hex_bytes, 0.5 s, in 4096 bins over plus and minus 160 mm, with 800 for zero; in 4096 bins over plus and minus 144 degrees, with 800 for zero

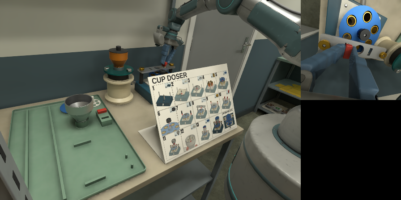R 101 308 978, -19 97 -14, -82 -23 -53, 17. Base. Camera 483, 4 50 86, 100 -8 0

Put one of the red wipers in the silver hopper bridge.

7FF7CE8DF800800800FFF800800800
